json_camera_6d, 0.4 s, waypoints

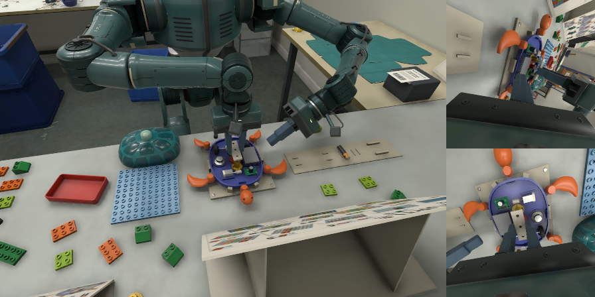R 31 -4 627, 2 71 71, -98 14 -11, 21. L 134 -22 654, -76 60 24, -57 -44 -70, 0. Base. Camera 1316, -2 -71 -71
{"right": {"position": [0.031, -0.004, 0.627], "rotation": [0.177, 0.694, -0.698, -0.984, 0.140, -0.110], "gripper": 0.021}, "left": {"position": [0.134, -0.022, 0.654], "rotation": [0.315, 0.664, -0.678, -0.566, -0.442, -0.696], "gripper": 0.000}, "base": [0.000, 0.000, 0.000]}

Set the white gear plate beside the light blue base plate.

{"right": {"position": [-0.009, -0.008, 0.617], "rotation": [0.177, 0.695, -0.697, -0.984, 0.139, -0.111], "gripper": 0.000}, "left": {"position": [0.134, -0.022, 0.654], "rotation": [0.315, 0.664, -0.678, -0.566, -0.442, -0.696], "gripper": 0.000}, "base": [0.000, 0.000, 0.000]}
